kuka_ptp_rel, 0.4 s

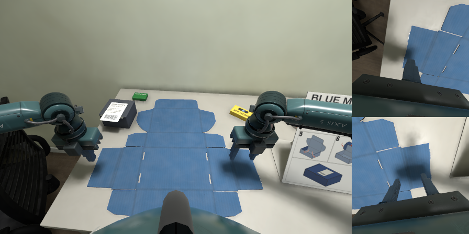R joints 81 55 -97 115 -100 78 -120, 400 -216 77, 0 3 -100, 2 -100 -3, 55. L joints 82 64 -99 115 -100 77 -127, 395 274 76, 0 -1 -100, 0 -100 1, 0. Torso joints 381. Base. Head 0 44. Camera 111 0 532, 72 0 -70, 0 -100 0

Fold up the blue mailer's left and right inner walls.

R: PTP_REL {A1 0.46, A2 3.41, A3 0.94, A4 0.16, A5 1.85, A6 0.18, A7 -1.55}
R: GRIP(110.0)
L: PTP_REL {A1 0.47, A2 2.44, A3 0.83, A4 -3.30, A5 1.78, A6 0.50, A7 -7.47}
